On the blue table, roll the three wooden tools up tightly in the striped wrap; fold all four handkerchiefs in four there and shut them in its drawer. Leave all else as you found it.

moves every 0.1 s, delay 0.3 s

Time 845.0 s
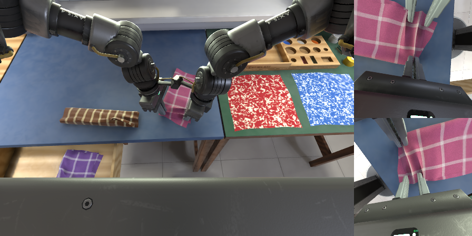C561 R513641325475597507528500596023e581542330 L491644329525597493472500404004e422543330 E500562

hold
R500500500
hold
hold
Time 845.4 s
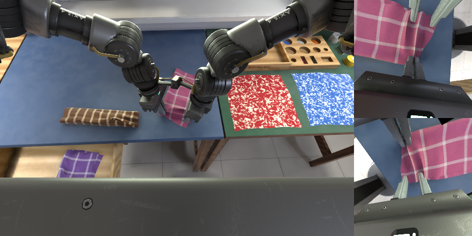C561 R512640323475597507528500596028e581541330 L491644329525597493472500404004e422543330 E500562

R498501500500503500506e494496500
R497502500501505500512e492498501
R496502499501506499500
R497503500501505500500
R498506500500504500500
R500508500
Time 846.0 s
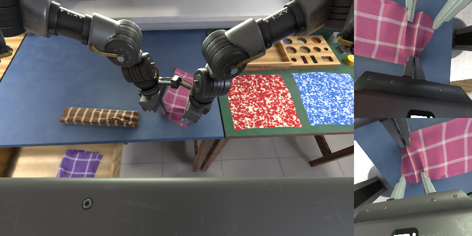C561 R511641323475596509532499595040e579540330 L491644330525597493472500404004e422544330 E500562

R500507500
R500507500
R500505501
R500504501500500500496
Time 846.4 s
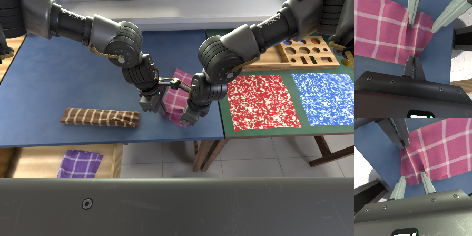C561 R511643322476597510537499593040e577543331 L491645330525597493472500404004e422544330 E500562

R500503500
R500503499500500500490
R499503498
R499503497500500500497
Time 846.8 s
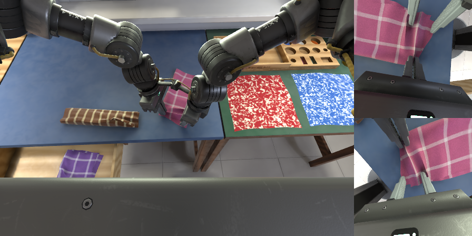C561 R511645323476596511537499593037e577544331 L491645330525597493472500404004e422544330 E500562

hold
R499503497499499500496
R499503497
R499503497500500500496
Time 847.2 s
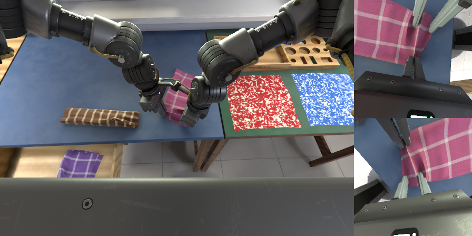C561 R510645322476596511537499593027e577544331 L491645330525597493472500404004e422544330 E500562

R500503499
R500503500500500499496
R501503502
R501503502499500500495
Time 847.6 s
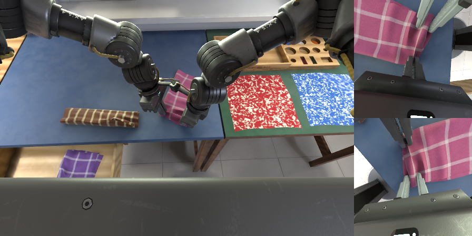C561 R510645321476596511537498593019e576544331 L491645330525597493472500404004e422544330 E500562

R502503503
R502503503500500500494
R502503504500500500494
R501503503
